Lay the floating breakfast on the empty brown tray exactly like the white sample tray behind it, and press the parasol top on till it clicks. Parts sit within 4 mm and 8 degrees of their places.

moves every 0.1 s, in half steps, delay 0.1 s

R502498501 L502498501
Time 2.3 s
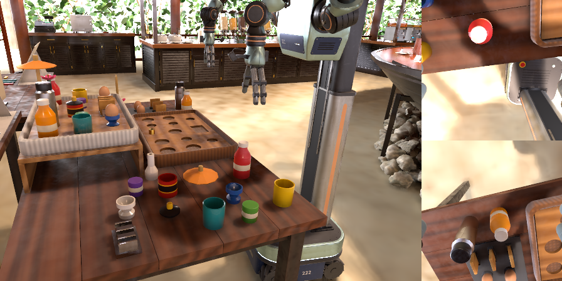C521 R498556671500600500520500402126t500425646i512574647m488574647e547446706 L534556494500600500480500598126t500575645i512426647m488426647e594446481

R502494501 L502494501
R502486501e499486498 L502486501e498486501
R504474501e498474499 L504474499e498474499
R504460501e496460499 L504460499e496460499
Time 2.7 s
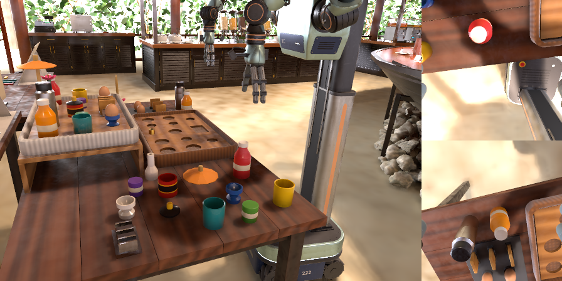C521 R498554671500600500520500402126t500425646i512574647m488574647e547445706 L534554494500600500480500598126t500575645i512426647m488426647e594445481

R504450501e499452498 L504450501e498452501
R502440501e505448497 L502440501e503448505
R502446501e502454499 L502446501e501454502
R502454501e499456498 L502454501e498456501
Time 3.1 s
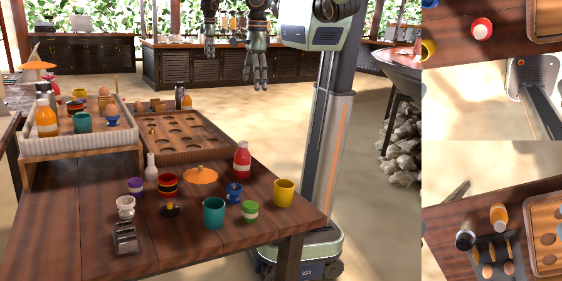C521 R498546671500600500520500402126t500425646i512574647m488574647e548436706 L534545494500600500480500598126t500575645i512426647m488426647e594436481

R502458501e497458497 L502458501e496456501
R502460501e497458497 L502460501e496458501
R501456502e499458498 L502456499e498456501
R504456501e498458499 L504456499e498458501
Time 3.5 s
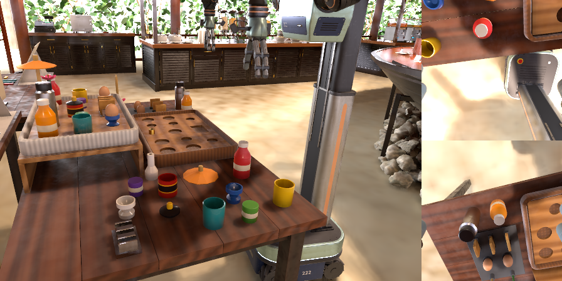C521 R498536671500600500520500402126t500425646i512574647m488574647e548427706 L534535494500600500480500598126t500575645i512426647m488426647e595427481

R504456501e497456497 L504456501e496456501
R504456501e497456497 L504456501e495456503
R502456501e497456497 L502456501e495456503
R502454501e497456497 L500454500e497456503
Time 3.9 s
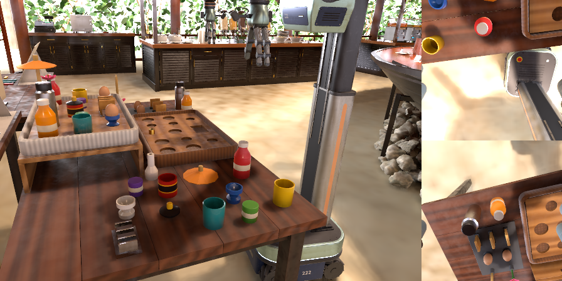C521 R498527671500600500520500402126t500425646i512574647m488574647e548419707 L534527494500600500480500598126t500575645i512426647m488426647e595419481

R502458501e497458497 L502458501e496458501
R502460501e497458497 L504460499e496458501
R504462501e495460496 L504462499e494460500
R504466501e491460495 L504466501e490460499
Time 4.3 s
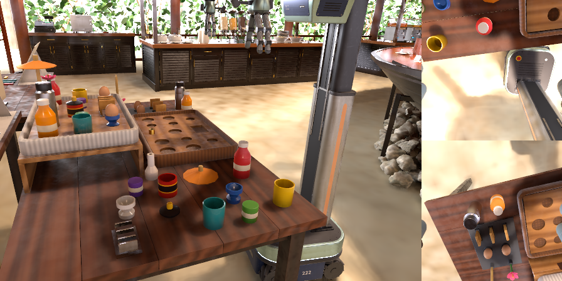C521 R498520671500600500520500402126t500425646i512574647m488574647e548410707 L534519494500600500480500598126t500575645i512426647m488426647e595410481

R504478501e491470495 L502478501e489470501
R502490501 L502490501
hold
hold
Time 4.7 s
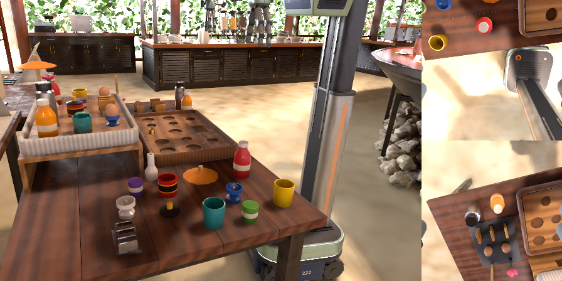C521 R498515671500600500520500402126t500425646i512574647m488574647e547404706 L534515494500600500480500598126t500575645i512426647m488426647e593404481

hold
hold
hold
L503498503502498501500
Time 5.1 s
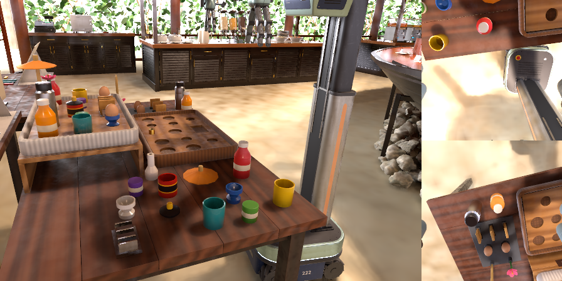C521 R498515671500600500520500402126t500425646i512574647m488574647e547404706 L534515494500600500480500598126t500575645i512426647m488426647e594404481

L499500510505494504500
L495502519512490508500
L491504526518484509500
L488504536524478511500
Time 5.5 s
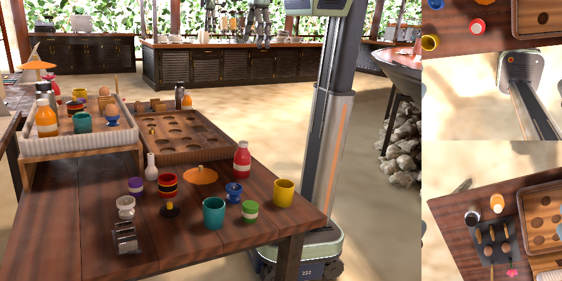C521 R498515671500600500520500402126t500425646i512574647m488574647e547404706 L533515497497600506475494597126t500575645i512426647m488426647e595405480

L482504543530472512500
L476500549535468516500
L469494552541460517500
L463488552545454516500
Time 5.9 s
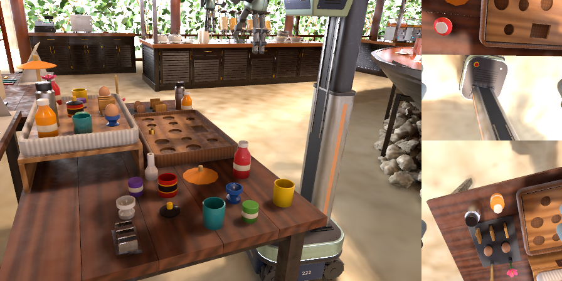C521 R498515671500600500520500402126t500425646i512574647m488574647e547404706 L528516506485596525458471586126t500575645i512426647m488426647e597410476

L456480548552450516500
L451472543555444517500
L445466533558438516500
L442462522563432513500
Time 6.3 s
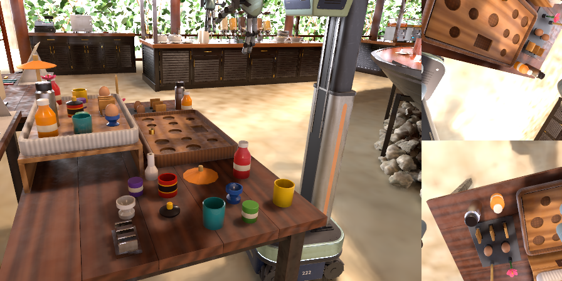C521 R498515671500600500520500402126t500425646i512574647m488574647e547404706 L519512515464582545439443555126t500575645i512426647m488426647e603420469

L443460505568428510500
L445460487571426507500
L449464467572422503500
L455474451575418498500
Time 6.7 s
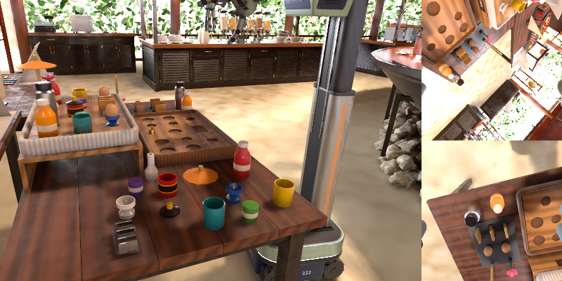C521 R498515671500600500520500402126t500425646i512574647m488574647e547404706 L504503516430551550433429480126t500575645i512426647m488426647e611434464

L467490437579416492500
L480508430582416489500e545600496
L495528428581418485500e545602502
L511550430583420477500e539602509
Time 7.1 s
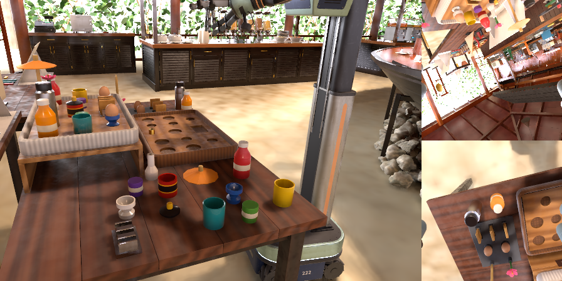C521 R498515671500600500520500402126t500425646i512574647m488574647e547404706 L497502503410535525462464415126t500575645i512426647m488426647e618452461

L525568438585422471500e537596516
L539586455584426467500
L551600466587424463500
L558604468586422459500
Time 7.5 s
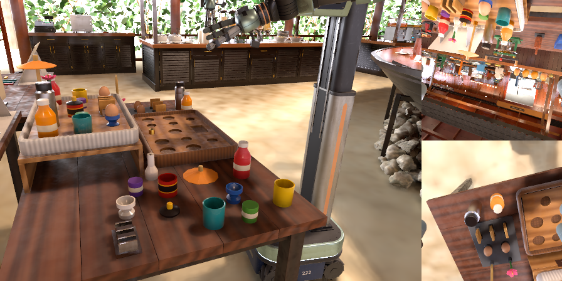C521 R498515671500600500520500402126t500425646i512574647m488574647e547404706 L500515491410544502506517402126t500575645i512426647m488426647e626472464

L558598462579420459500
L556584455569418461500
L555572451560418462500
L557562451553418465500
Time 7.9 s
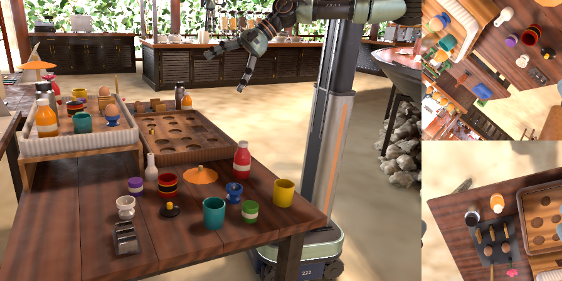C521 R498515671500600500520500402126t500425646i512574647m488574647e547404706 L513538482433573487569554452126t500575645i512426647m488426647e629487470

L555552457546422469500
L555542467541426472500
L556536478536430473500
L553528487530436473500
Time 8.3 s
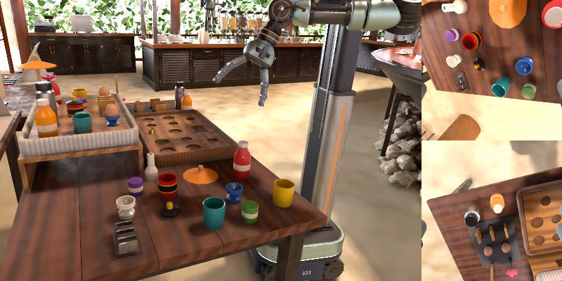C521 R498515671500600500520500402126t500425646i512574647m488574647e547404706 L523548474456588484589545506126t500575645i512426647m488426647e628493472

L549524495528442474500
L544518499523448475500
L541514503521452477500
L536510506518458480500
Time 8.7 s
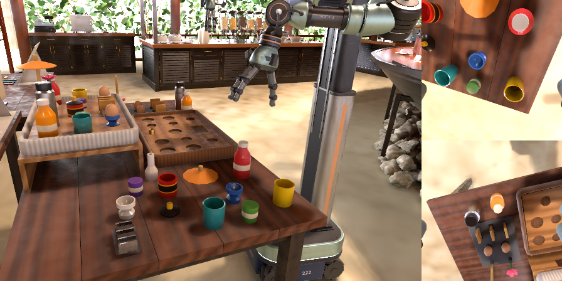C521 R498515671500600500520500402126t500425646i512574647m488574647e547404706 L533554473479597489583523551126t500575645i512426647m488426647e625496474

L531508506513466481500
L527506507511472484500
L523502506509478488500
L517500505507482489500
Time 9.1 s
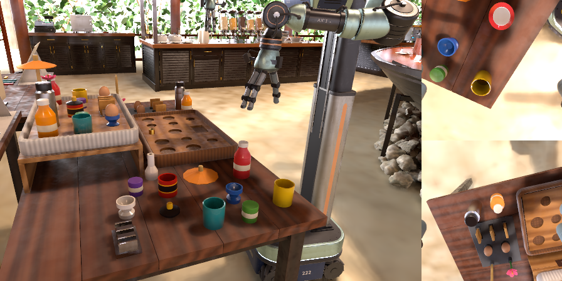C521 R498515671500600500520500402126t500425646i512574647m488574647e547404706 L540557474496600497568505574126t500575645i512426647m488426647e623500476

L512498503504488493500
L507498504
hold
L504498501500500500500
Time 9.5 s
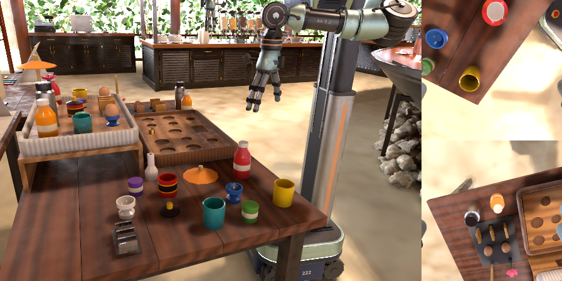C521 R498515671500600500520500402126t500425646i512574647m488574647e547404706 L542557475500600500562500578126t500575645i512426647m488426647e622500476

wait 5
L503496503
hold
hold
hold
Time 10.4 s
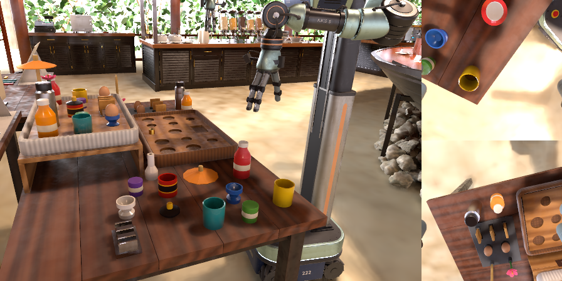C521 R498515671500600500520500402126t500425646i512574647m488574647e547404706 L543556475500600500562500578126t500575645i512426647m488426647e622500476

hold
R502500499498502501500
R502500492494504500500
R503502482487506501500
R501502473481508503500
R500502463474512503500
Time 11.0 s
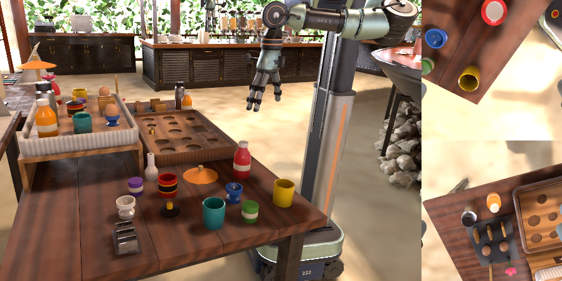C521 R498515669500600496518496402126t500425646i512574647m488574647e547405707 L543556475500600500562500578126t500575645i512426647m488426647e622500476

R498500454470516504500
R496498447464520505500
R491492442459524505500
R484486438453528506500
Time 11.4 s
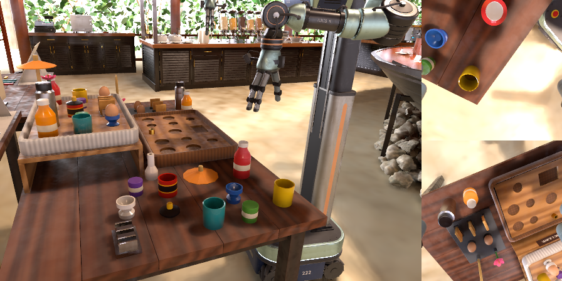C521 R497516659496597476508476403126t500425646i512574647m488574647e549409712 L543556475500600500562500578126t500575645i512426647m488426647e622500476

R478478436449534505500
R471470438447538506500
R463462446445542506500
R454454454443548505500
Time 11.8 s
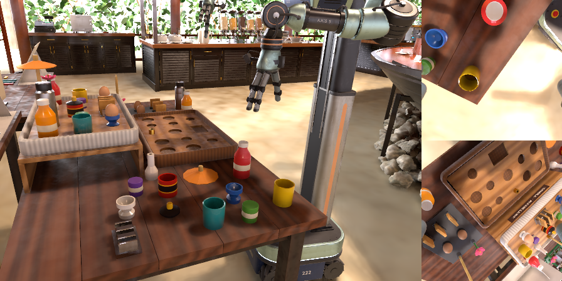C521 R492511646484583447488445417126t500425646i512574647m488574647e551417719 L543556475500600500562500578126t500575645i512426647m488426647e622500476

R449450467441554503500
R445448483439558502500
R440452500438562498500
R438458521439566494500
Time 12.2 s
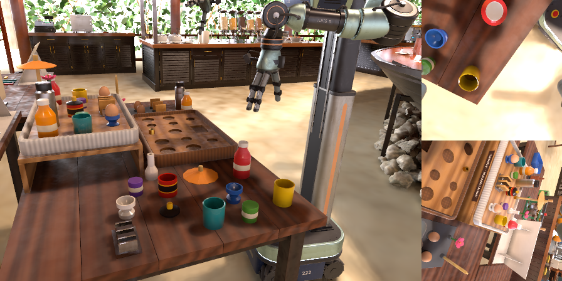C521 R480501638459557429465418454126t500425646i512574647m488574647e555429727 L543556475500600500562500578126t500575645i512426647m488426647e622500476

R440468540441570488500e527584530
R447484556446572485500e531590525 L502498499
R453506572450574478500e534598520
R465524582455572475500e532596513
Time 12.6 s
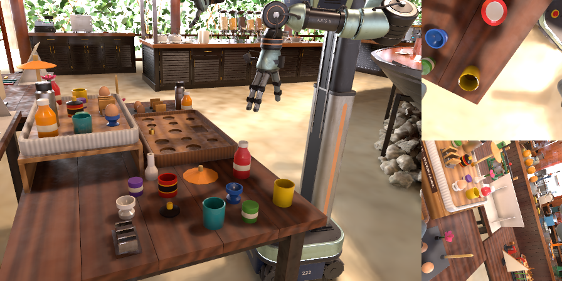C521 R467495645428533439450414512126t500425646i512574647m488574647e561447733 L543556475500600500562500578126t500575645i512426647m488426647e622500476

R476544589460572472500e533598507
R490558591469568471500e532598498
R500574593478566467500e534600490
R513582591489558466500e527598485
